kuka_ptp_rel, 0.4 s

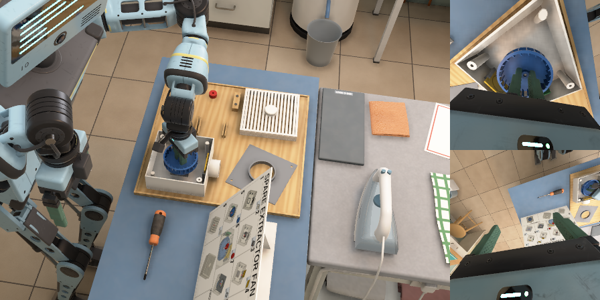R joints 27 137 29 91 142 -111 23, 329 -375 529, 0 0 -100, 0 100 0, 110. L joints 119 25 -110 114 -92 72 -43, 405 75 67, 0 0 -100, -75 66 0, 15. Torso joints 435. Base. Camera 686 -894 1434, -9 60 -80, 98 21 4

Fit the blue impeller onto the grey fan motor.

L: PTP_REL {A1 -1.45, A2 -0.38, A3 -0.87, A4 -0.66, A5 -1.67, A6 -0.89, A7 0.21}
L: GRIP(9.4)
